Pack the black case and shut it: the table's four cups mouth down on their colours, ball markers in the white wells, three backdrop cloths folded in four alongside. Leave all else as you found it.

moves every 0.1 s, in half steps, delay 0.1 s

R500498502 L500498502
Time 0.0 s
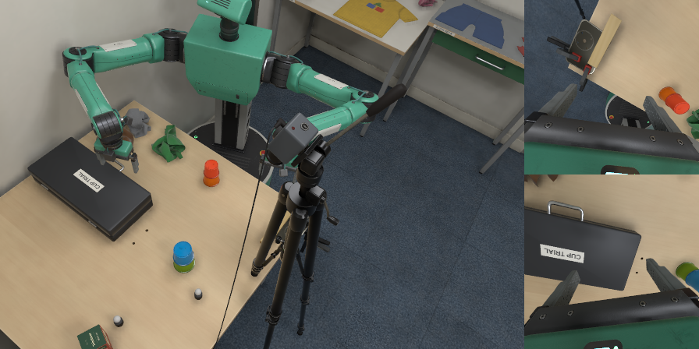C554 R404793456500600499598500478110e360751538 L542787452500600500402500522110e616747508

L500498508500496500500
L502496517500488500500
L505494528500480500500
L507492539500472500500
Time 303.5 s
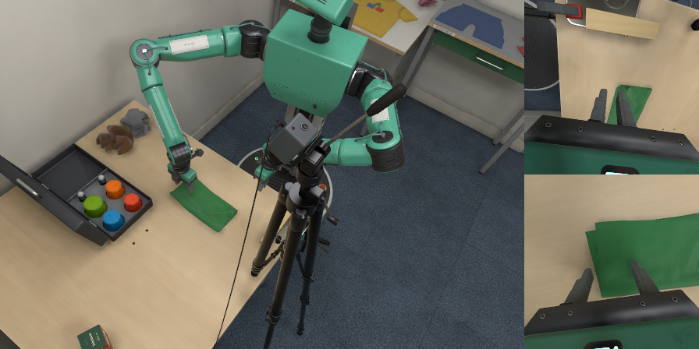C554 R455848474503600497582496443063e418741545 L530813456488598487444483419016e610712429

R502504500
R502506500
R502506500
R501506502
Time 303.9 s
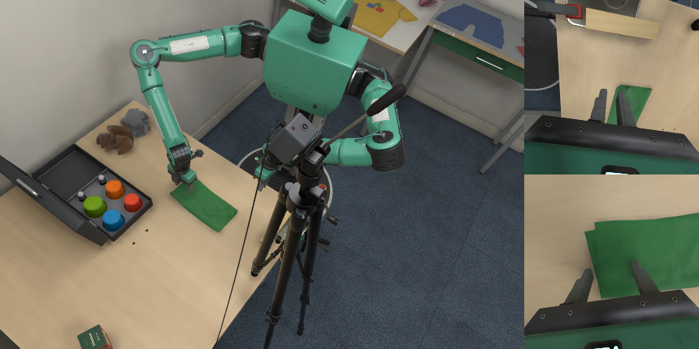C554 R455850474503600497582496443063e419742544 L530813456488598487444483419016e610712429

R501504502
R501504502
R502504500
R502506500
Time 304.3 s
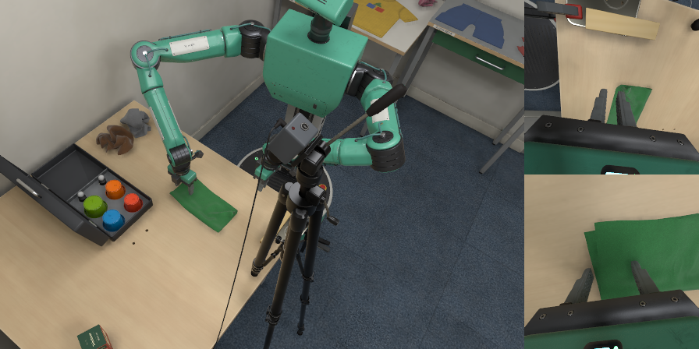C554 R455851474503600497582496443063e419743544 L530813456488598487444483419016e610712429

R502506500
R502498500
hold
hold
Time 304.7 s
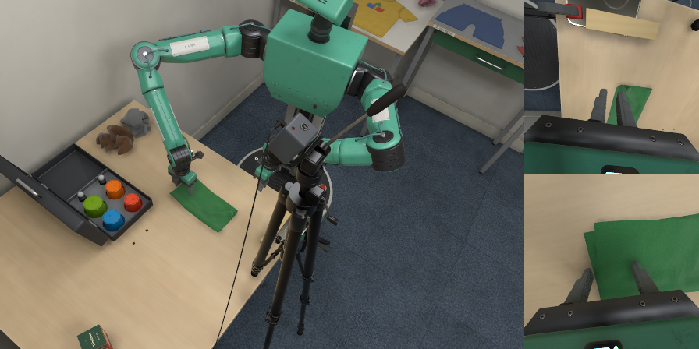C554 R455852474503600498582496443063e419743544 L530813456488598487444483419016e610712429

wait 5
R502502500
R502504500
R502506500500500500494
R502504500
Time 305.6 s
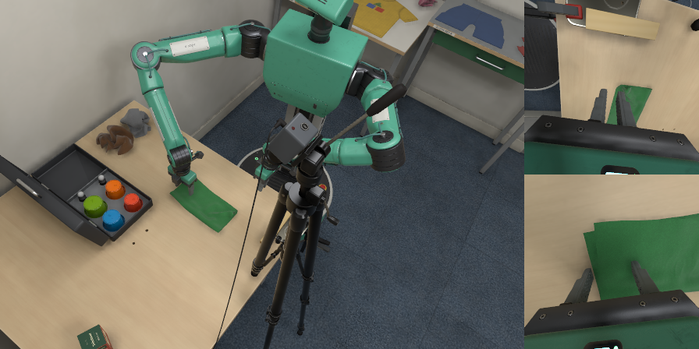C554 R455852474503600498582496443063e419743543 L530813456488598487444482419016e610712429

hold
hold
R504504499499498498493
R504502499
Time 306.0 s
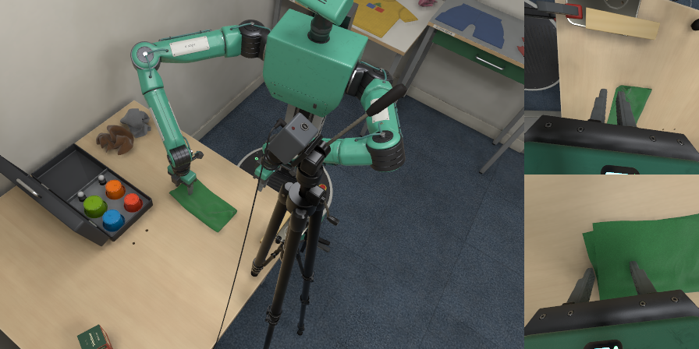C554 R455852474503600498582496443051e419743543 L530813456488598487444483419016e610712429

R504502501498500500495
hold
R504504501500500500495
hold
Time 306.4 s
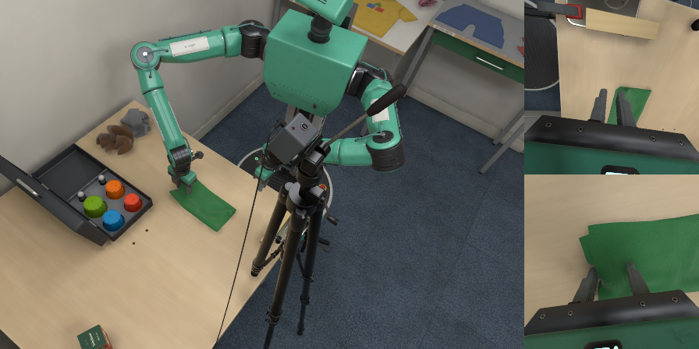C554 R455852474503600497582496443042e419743543 L530813456488598487444483419016e610712429

R502502500
hold
R502502500500500500495
hold
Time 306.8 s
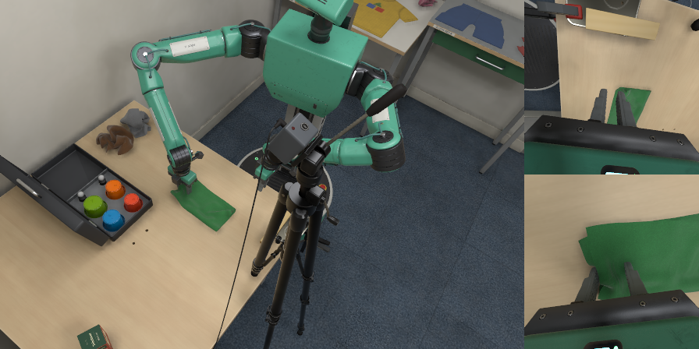C554 R455852474503600497582496443037e419743543 L530813456488598487444483419016e610712429

R501504502
hold
R501502502
hold
R501504502500500500495
hold
R501504502500500500497
